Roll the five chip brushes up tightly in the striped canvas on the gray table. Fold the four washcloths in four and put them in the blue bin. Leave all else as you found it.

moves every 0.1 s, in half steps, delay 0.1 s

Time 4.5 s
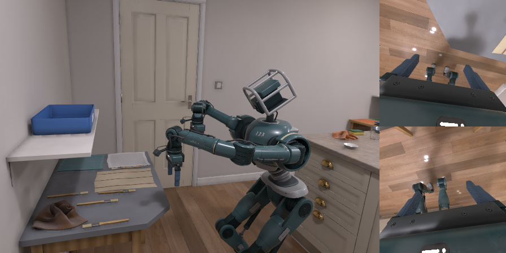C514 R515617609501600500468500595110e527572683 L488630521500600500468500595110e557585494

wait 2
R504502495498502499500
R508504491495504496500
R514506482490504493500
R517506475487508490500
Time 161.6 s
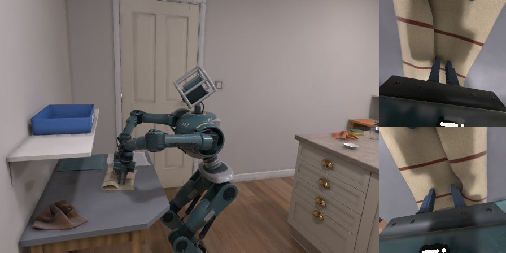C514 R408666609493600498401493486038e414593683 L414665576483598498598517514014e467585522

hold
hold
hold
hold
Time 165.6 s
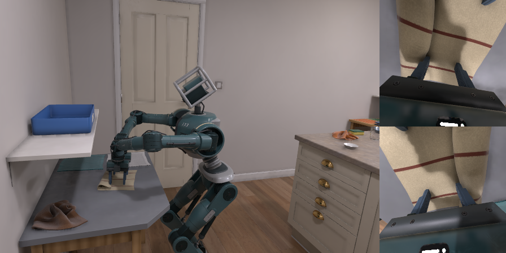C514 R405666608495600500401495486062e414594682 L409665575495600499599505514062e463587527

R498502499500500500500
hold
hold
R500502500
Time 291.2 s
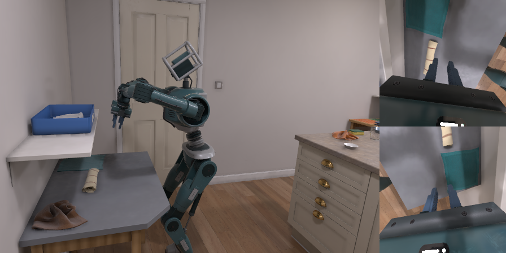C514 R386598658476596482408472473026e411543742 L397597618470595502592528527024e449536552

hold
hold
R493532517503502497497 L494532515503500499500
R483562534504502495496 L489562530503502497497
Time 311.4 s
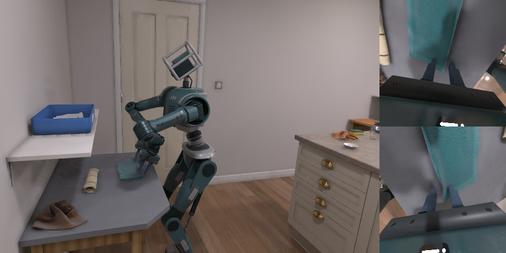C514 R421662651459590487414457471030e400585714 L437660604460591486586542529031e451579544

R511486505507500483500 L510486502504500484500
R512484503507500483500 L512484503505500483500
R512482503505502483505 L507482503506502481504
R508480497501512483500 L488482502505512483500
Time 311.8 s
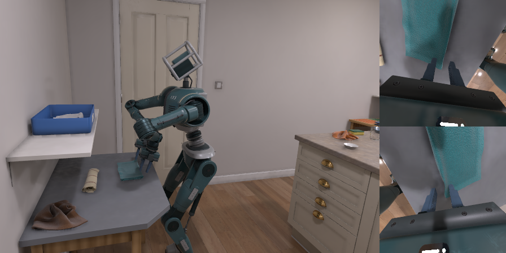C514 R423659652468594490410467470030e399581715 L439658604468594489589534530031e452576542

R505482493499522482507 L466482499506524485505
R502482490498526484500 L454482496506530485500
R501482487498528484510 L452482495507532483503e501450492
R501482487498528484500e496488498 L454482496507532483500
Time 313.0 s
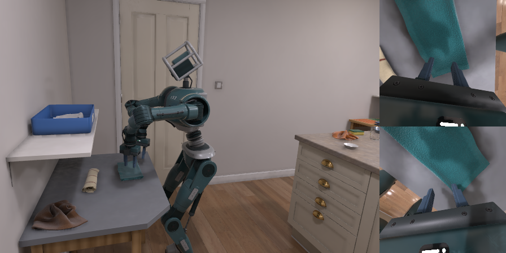C514 R425653644491599493404493526044e399582714 L419651606497600509597505475043e450561543

R502504479493528497500 L474504511502530494500
R500504480495528496500 L473504512502530494500
R500504480495530496500 L474504511502530494503
R500506480494530498503 L474506511502530494500
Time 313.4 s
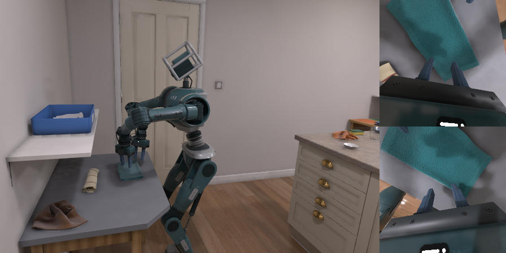C514 R426654639492599491412497547044e400586712 L413652608504599511589502454043e447564547

R500506480494528498500 L475504509502530494500
R499506482496530498500 L482508512502530496500
R499508482497530501500 L490508513501532498500
R499508482499530502500e503514477 L494508515503532499500e488506523
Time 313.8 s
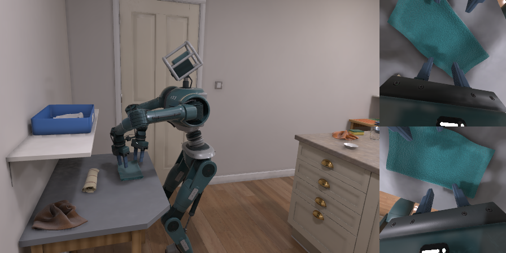C514 R426655635491599490424500565047e401590710 L408654611510599511576499436046e444568552

R500510485499530502500e503512477 L496510516503530497500
R498510484498530504500 L495510513501530498500
R498510484497532503500 L494510515501530498500
R499508482497532501500 L494508515503530499500
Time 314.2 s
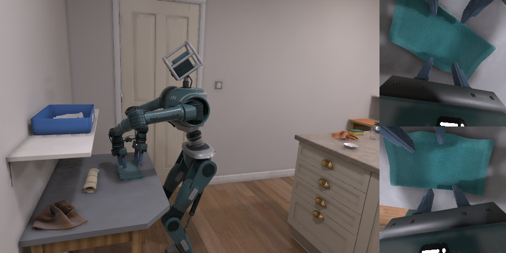C514 R426657632487599491441499581047e402593705 L407656614514599509559499420046e441569556

R498510484499530502500 L496510514503530497500
R499510482499530502500 L495510513501532498500
R500508485499528502500 L495508513501530498500
R499504491497518501500 L498504510501518498500
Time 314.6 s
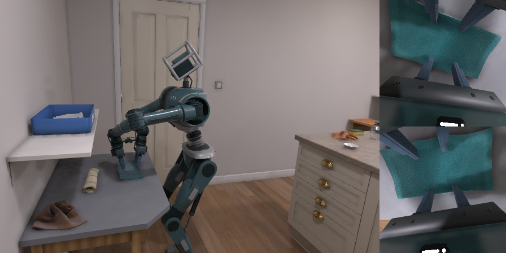C514 R425659628484598493461500592047e404597700 L405658616518598507539499408046e439573561

hold
L500500500
hold
R500502500 L498504499
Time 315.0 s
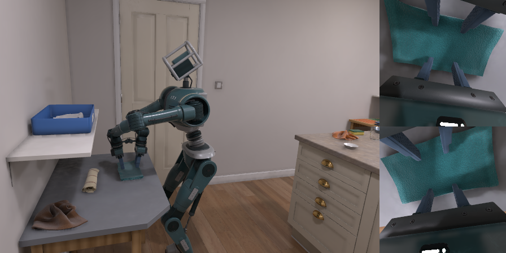C514 R425660627482598494469500595047e405599699 L405658618519598506532499405046e439574563

R495516502 L497516503
R491530505 L498530506
R494528504 L498526506
R499516502 L499516502
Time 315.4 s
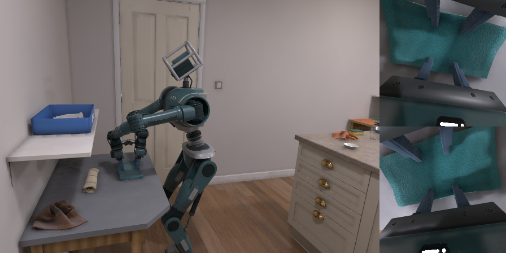C514 R424664627482598494469500595047e405600700 L405663618519598506532499405046e439576565

R500510500502500501497 L498508499
R500510500502500501490 L501508498e499498502
hold
R501506503500500500509
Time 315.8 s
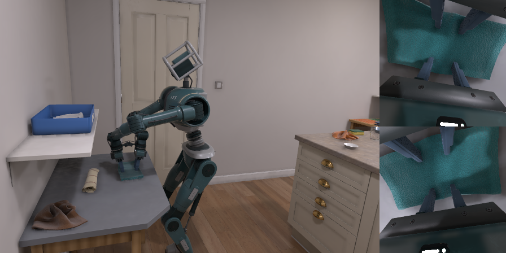C514 R424665627482598494468500595037e406601700 L405664618519598506532500405046e439577566

L500506500
hold
hold
R499506502501500498500
hold
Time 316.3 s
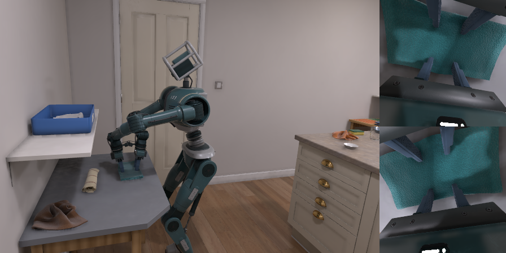C514 R424665627482598494468500595045e406601700 L405664619519598506532499405046e438577566

hold
R499506502500500500494 L501504498500500500494
hold
hold
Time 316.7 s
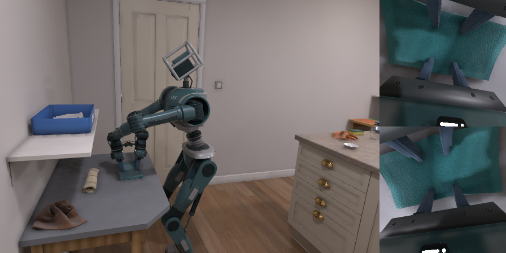C514 R424665627482598494468500595041e406601700 L405664618519598506532500405040e439577566

hold
R500506500501500498494 L500506500500500500494
hold
hold
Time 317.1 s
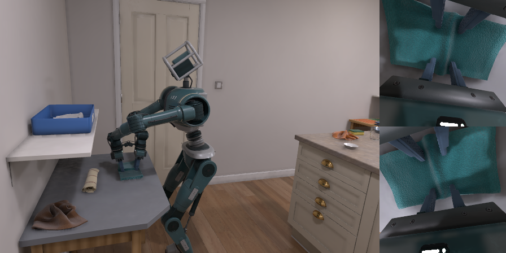C514 R424665627482598494468500595034e406601700 L405664619518598506532500405034e439577566

R500506500500500500500
R500506500500500500495 L501506498500500500494
hold
hold
hold
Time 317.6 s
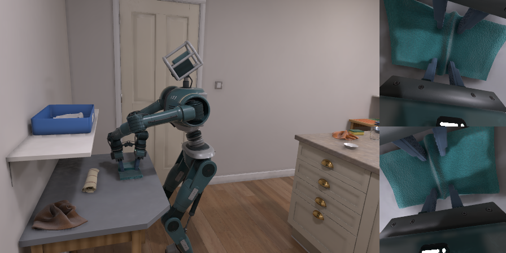C514 R424665627482598494468500595030e406601700 L405664619518598506532500405029e439577566

R501506503500500500494 L501506498500500500495
hold
hold
R500506500501500498494 L501506498501500498494
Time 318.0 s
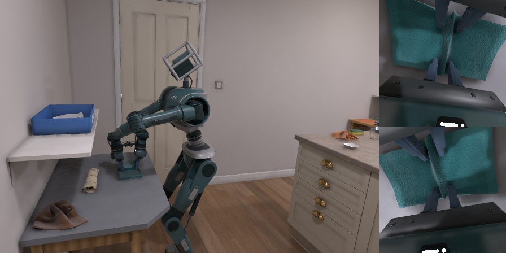C514 R424665627482598494468500595024e406601700 L405664619518598506532500405024e439577565

hold
hold
R501506503
R501506503500500500494 L501506498498500499494
Re496496498
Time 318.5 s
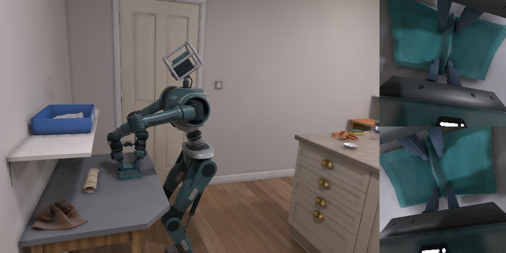C514 R424665627482598494468500595019e406601700 L405664619519598507532500405019e439577565

hold
hold
hold
R500506500501500498495 L499506497500498500495
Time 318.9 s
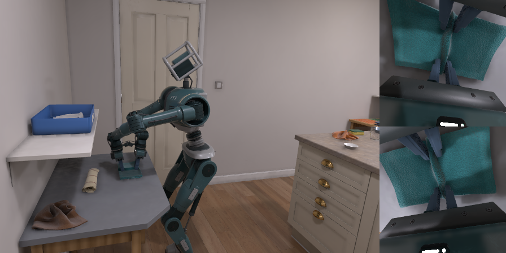C514 R424665627482598494468500595014e405600700 L405664619519598506532500405014e439577566

hold
R500506500500500500497 L500506500500500500496
hold
R502506501
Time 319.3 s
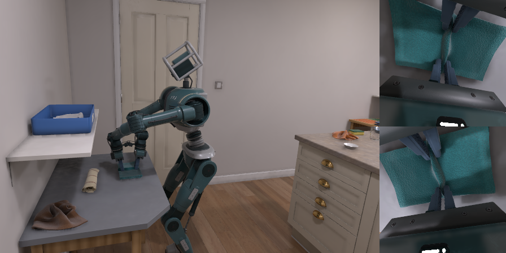C514 R424665627482598494468500595009e405600700 L405664619519598506532500405011e439577566

hold
R502506501501500498497 L501506498500500500497
hold
L499504497500500500497
hold
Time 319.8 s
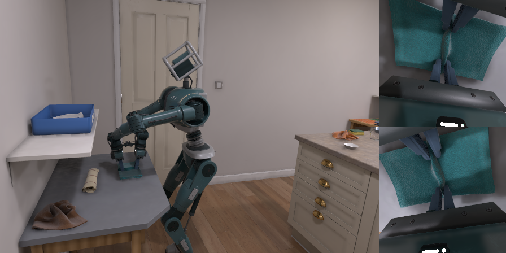C514 R424665627482598494468500595007e405600700 L405664619519598506532500405010e439577565

R502506501500500500497 L501506498500500500497
R502506501500500500504 L501504498500500500497
L499504497500500500497
R502506501 L498504499500500500497
R502498501 L500496500500500500497
R502486501 L499484497500500500497
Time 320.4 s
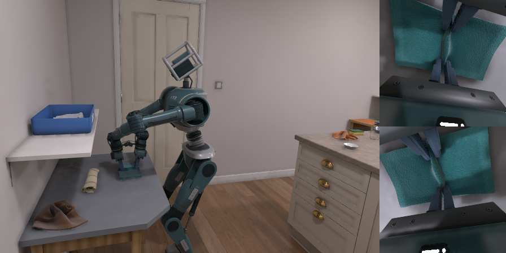C514 R424665627481598494468500595007e405600700 L405664619519598506532500405010e439577565

R500476500501500498504 L499474497500500500497
R500470500 L498468499500500500497
R502476501500500500504 L500474500
R502488501 L500486500
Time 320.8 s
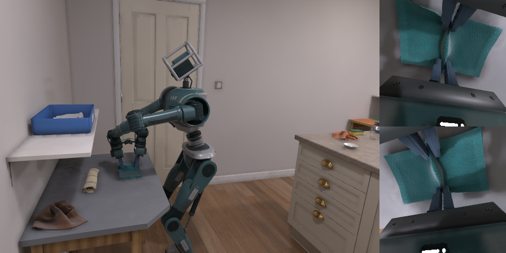C514 R424660627482598494468500595006e404598700 L405659618519598506532500405010e439574564

hold
R500500500
hold
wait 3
R501476503500494500500 L501476498500492500500e501478492
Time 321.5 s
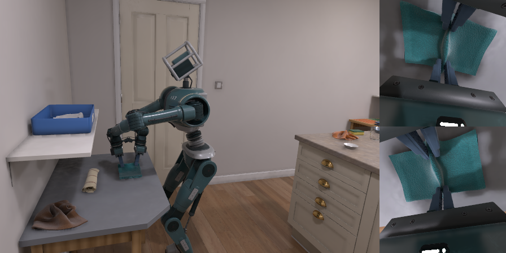C514 R424659627482598494468500595006e404598700 L405657618519598506532500405010e439573563

R500452504500486500500 L502452494500486500500e503462482
R499440506500482500500 L503440493499484502500
R501442509501482498500 L505442493500482500497
R499440506500482500500 L502440494498482499500
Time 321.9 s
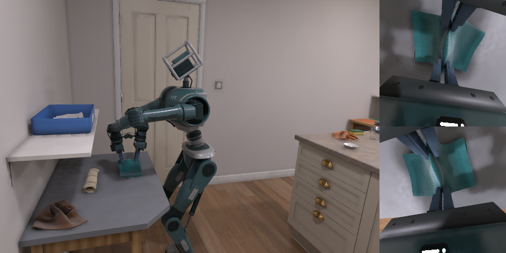C514 R424650628482598492461500592006e402593701 L405649618518598508539500408010e439567560

R499442506502482501500 L503440493498482499500
R499452508502476501500 L508448492502476501500
R497460507504470502500 L510458491503470503500e518470468
R496462509503468503500e489464511 L511462489501468503500e519468471
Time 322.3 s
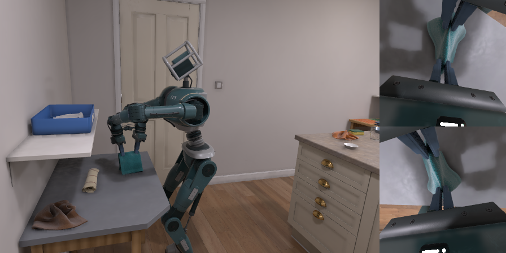C514 R423638630484598490448500585005e400586703 L406637617516598510553500415010e442561555

R496462509503468503500 L513462490502466501497e518472473
R496464509503466503500 L512462492504466502500e521472472
R494464508503466503500 L512462492503468503500
R494464508503468503500 L512462492501468503500
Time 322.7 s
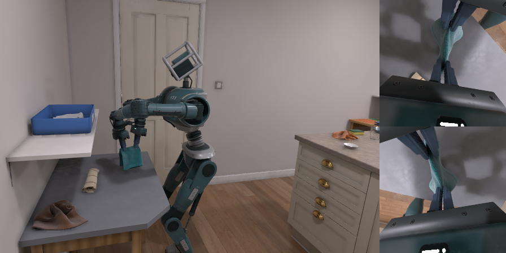C514 R422630631484598488429497570005e398579705 L409629615511598516572503430009e446554549

R496462509503468503500 L512462492501468503500
R496464509503466503500 L511464489501468503500
R493462510503466503500 L509462489503466503497
R489454506505470509500 L507454490503468508500
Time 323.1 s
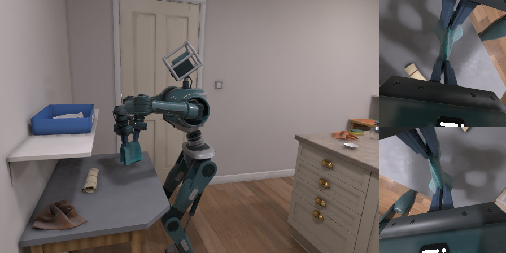C514 R421622633485598486414494551005e397574709 L412621613505598519586506449008e450549544

R485446505505472513500 L502444490503470514500e530460480
R482442501504472517500 L498440490501472518500e532456481
R480440500506472518500 L498440490501470518500e533456484
R478440500506472518500 L498440490502470516500
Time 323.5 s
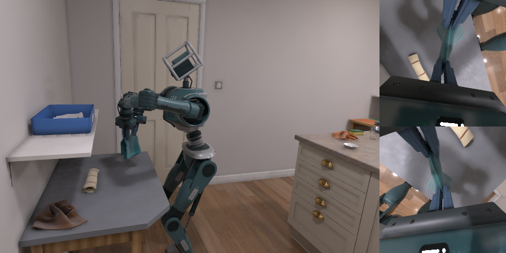C514 R418611633480597484406486530005e396566710 L413610612492597522594515470008e457542539

R478440500506472518500 L498438488502470516500
R478440500503472519500 L498438488501470518500
R478440500503472519500 L498440488501472518500
R478438500506472518500 L498438488501472518500e532460496
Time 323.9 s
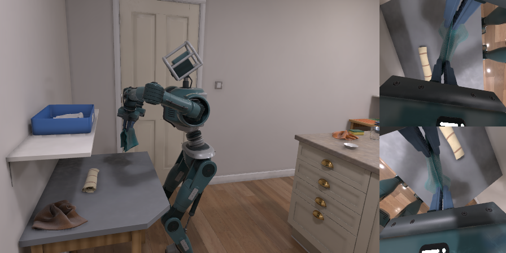C514 R414598633472594481404473509005e396557710 L413597611475595520596527491008e464534536

R477438499506474518500 L497436488499472517500e530458502
R475430498502478520500 L493430486498476519500e529462504
R473424497499484523500 L485424485495482522500e528462505
R472420495496488524500 L482420486492484523500e527460509
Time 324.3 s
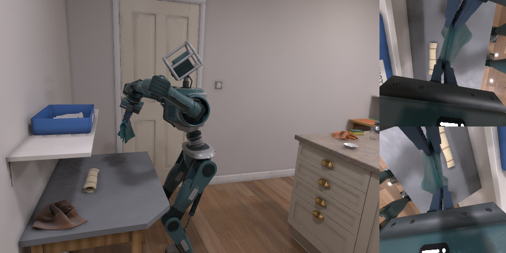C514 R409585631464590476409461490005e397550711 L412583609460590516592539510008e470526536

R470418494496490524500 L482418486492486523500e526462511
R470416494498490525500 L482416486492486523500e526464511
R472416495498490525500 L480416485494486524497e523466512
R472416495496490524500 L482418486492486523500e522468514
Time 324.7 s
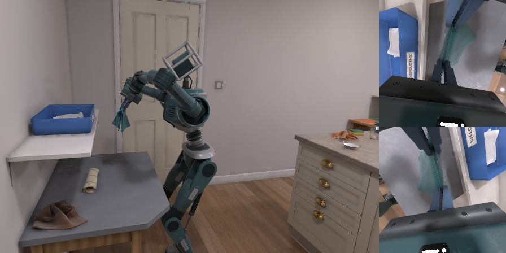C514 R404567629452582469418446483005e399542712 L408566607444583508582554517008e475518538

R470416494496492524500 L480418485492486523500e520470515
R465420491494494524500 L473420482492490523500e516476513
R459422489495498522500 L465422481491494522500e512480512
R457424488493500521500 L463424480491496520500e508484512
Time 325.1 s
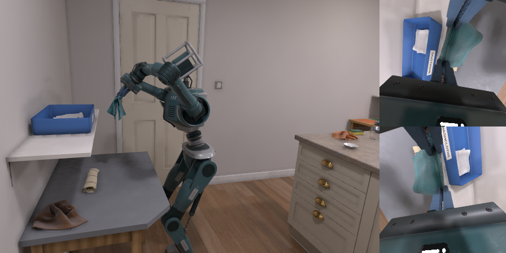C514 R398550627442572462430432479005e401535713 L404549605431572500571568521007e479512541

R457424488493500521500 L461424479491496520500e506486511
R459424489493500521504 L461424479491496520500e503486512
R455428488494502519500 L459428478491496520500
R443446485496502516500 L449450476494496515500
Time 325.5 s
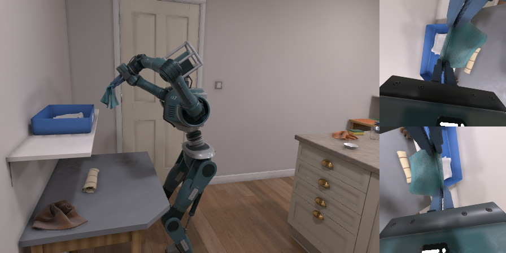C514 R390534624433561458441422480005e403531712 L396533602421561496560578519007e480509543

R432470482495502511500e501498494 L436472473496498509500
R426482479497502507500 L428484469495498507500
R426482479497502507500 L428486469495498507500
R426482479497504507500 L430486470497498507500e473508512
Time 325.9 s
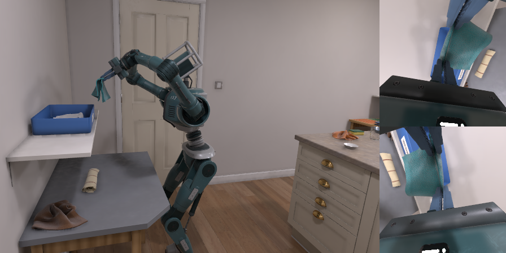C514 R377527619429555456447417482005e403529710 L384525598417555494553583517007e476510545

R426486479497504507500 L428488469497498507500e472508514
R422494478498502506500 L426496471495500507500e468512515
R419502476498502506500 L422504469496500505500e463518515
R417508476498502506500 L420510468498498506500e461520516
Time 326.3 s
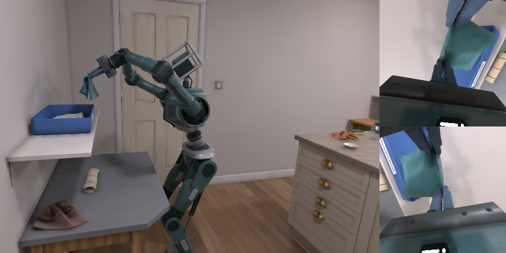C514 R362524614427551455451415483005e402531705 L369523592414551493549585516007e470512548

R417508476498502506500 L420510468498498506500e458522517
R416508477498504506500 L420510468496498505500e456524521
R418510478498504506500 L422512469496500505500e457524525
R430520481 L433522474
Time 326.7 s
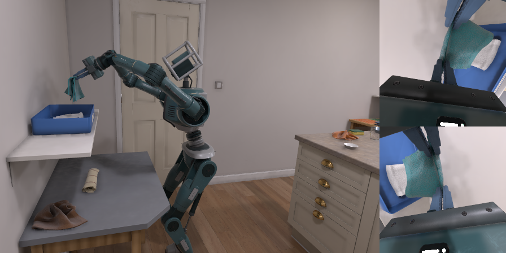C514 R346525608425548455453413484005e401533699 L353524587413548492547587516007e461516552

R443530485500502500500 L447532477498498499500
R451536488500502496500 L454536480500498496500
R450536490500502496500 L456538481500500496500
R451536488502502496500 L456540481500500496500
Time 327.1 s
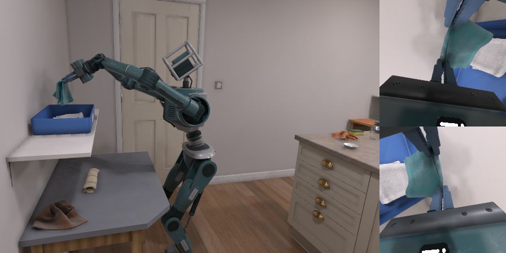C514 R334531604425549455453413484005e400537692 L341529582413549492547587515007e454522557

R453538489502502496500 L456540481500498496500
R464540493502502496500 L465540485500498496500
R473542497502502494500 L478542491501500494500
R479542498502504494500 L484544491501500494500
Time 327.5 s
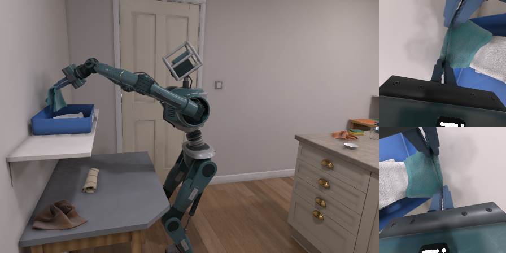C514 R326538601427551455451415483005e400540686 L333536580414551492550585516007e447528561

R482540497501504494500 L487542490501500494500
R487528501500502496500 L491528492
hold
R498502506501502498500
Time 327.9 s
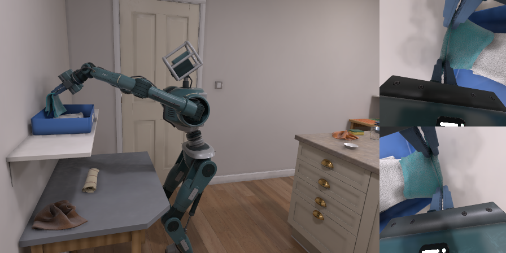C514 R322546600429555456447417483005e399543684 L329545578417555494553583517007e445532562

hold
L500504496499498497500
hold
hold
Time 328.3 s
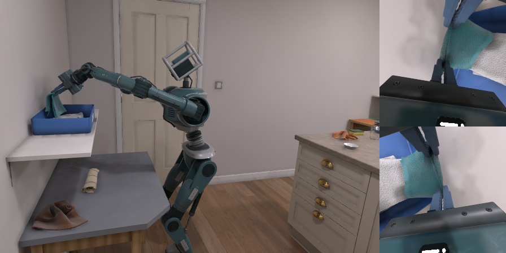C514 R322546600429555456446417482005e400543683 L329545578417555493553583517007e445532562

hold
hold
hold
hold
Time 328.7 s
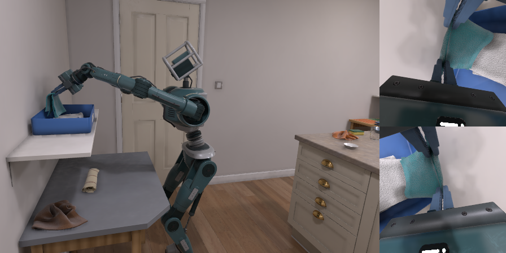C514 R322546600429555456446417482005e400543683 L329545578417555493554583518007e445532563

hold
hold
hold
hold
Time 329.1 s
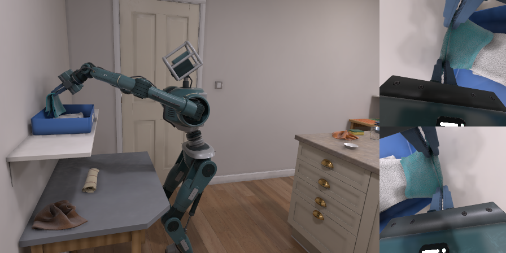C514 R322546600429555456446417482005e400543683 L329545578417555493554583518007e445532563

hold
hold
hold
hold
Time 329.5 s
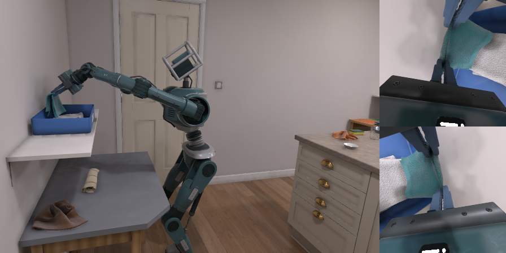C514 R322546600429555456446417482005e400543683 L329545578417555493554583518007e445532563

hold
hold
hold
hold
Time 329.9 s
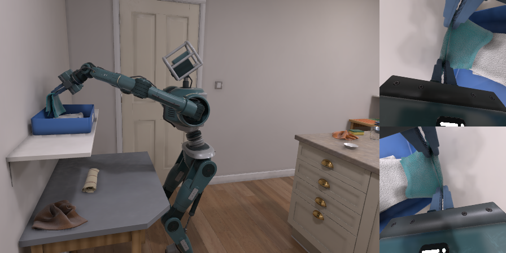C514 R322546600429555456446417482005e400543683 L329545578417555493554583518007e445532563

hold
hold
R487504501498502506500 L491506492498500506500
R477506497497502512500 L481506490495500511500
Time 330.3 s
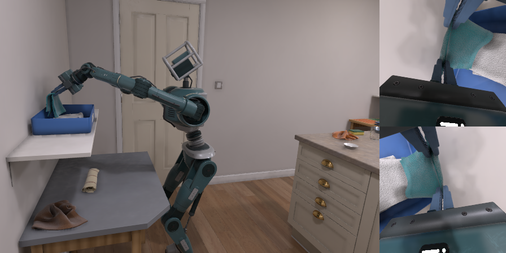C514 R322546600429555456447417483005e400543683 L329545578417555493553583518007e445532563

R472508495496502514500 L475508487495500513500e497506503
R473508497495502513500 L477510488495498513500
R485514500 L488514493
R494520504e497506512 L498520495
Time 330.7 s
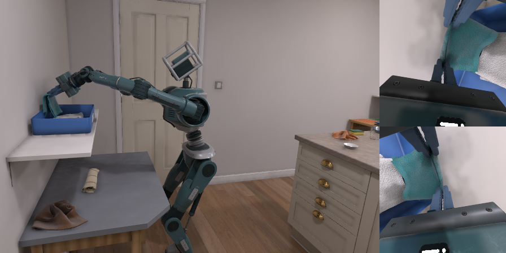C514 R317547599425547454455412485005e399545683 L324546577412547492545588515007e444533563

R498522506 L503522497
R502520505 L505522498498500499500
R511516509502504496500 L513516499500500496500
R519510512503504493500 L523510503499500491500
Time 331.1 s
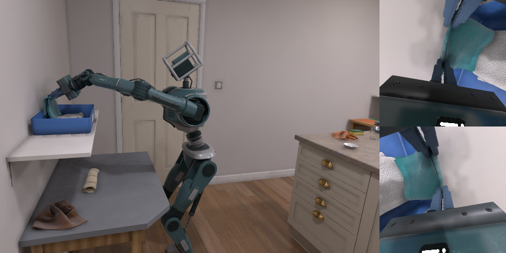C514 R318551599424547454455412485005e398547685 L325550577412547492546588515007e444534561

R524504515504502491500 L528504505500500489500
R526502515505502489500 L528502505502500490500
R524502515505504489500 L525502506503500488500
R524504515503504488500 L528504505501500487500
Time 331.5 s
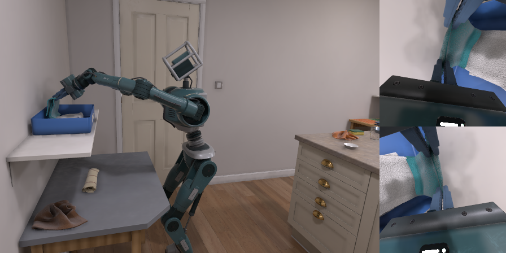C514 R324552601428553456449416483005e398546688 L331551579416553493551584517007e447533558

R529508514504504484500 L532508507503502484500
R534512517506504481500 L535512509504502480500
R539512516507504479500 L538514508505502478500e509488493
R539514516507504479500 L540516508505502478500
